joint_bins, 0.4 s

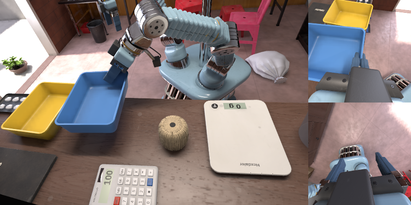R joints -17 8 6 74 -20 106 20, 424 -202 39, 0 0 -100, 0 -100 0, 94. L joints 19 29 51 48 -29 75 -33, 649 232 85, 59 -36 -72, -65 -75 -15, 7. Torso joints 182. Camera 770 719 447, -32 -61 -73, -80 58 -13

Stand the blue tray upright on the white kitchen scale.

128 128 128 128 128 128 128 255 123 123 123 125 123 129 140 0 128
